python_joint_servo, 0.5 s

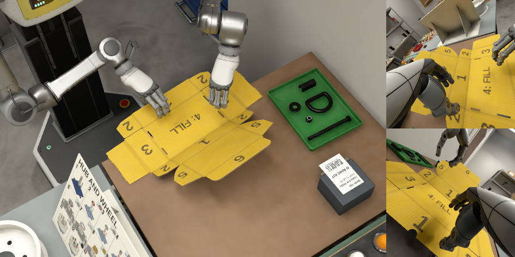R joints 22 8 -87 103 -32 -87 82, 402 130 50, 30 6 -95, 93 20 30, 82, tips 11 4 134, 25 101 136, 6 103 135, -11 102 132. L joints 14 43 -14 119 59 -78 -15, 550 283 147, 0 1 -100, -62 79 1, 49, tips 13 -18 134, 25 -83 135, 6 -84 135, -11 -85 131. Torso joints 852. Base. Camera 1428 -325 1646, -46 27 -85, 57 82 -5
right.servo_j([0.390, 0.138, -1.514, 1.789, -0.565, -1.519, 1.437])
right.gripper.move(0.082)
right.move_thumb(0.011, 0.004, 0.134)
right.move_index(0.025, 0.101, 0.136)
right.move_middle(0.006, 0.103, 0.135)
right.move_ring(-0.011, 0.102, 0.132)
left.servo_j([0.241, 0.754, -0.250, 2.083, 1.032, -1.359, -0.255])
left.gripper.move(0.049)
left.move_thumb(0.013, -0.018, 0.134)
left.move_index(0.025, -0.083, 0.135)
left.move_middle(0.006, -0.084, 0.135)
left.move_ring(-0.011, -0.085, 0.131)
torso.move(0.852)
base.move(0.000, 0.000, 0.000)

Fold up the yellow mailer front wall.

right.servo_j([0.346, 0.169, -1.697, 1.647, -1.007, -1.518, 1.703])
right.gripper.move(0.076)
right.move_thumb(0.011, 0.005, 0.134)
right.move_index(0.025, 0.098, 0.136)
right.move_middle(0.006, 0.098, 0.135)
right.move_ring(-0.011, 0.099, 0.132)
left.servo_j([0.167, 0.697, -0.380, 2.042, 1.044, -1.263, -0.511])
left.move_index(0.025, -0.084, 0.135)
left.move_ring(-0.011, -0.084, 0.131)
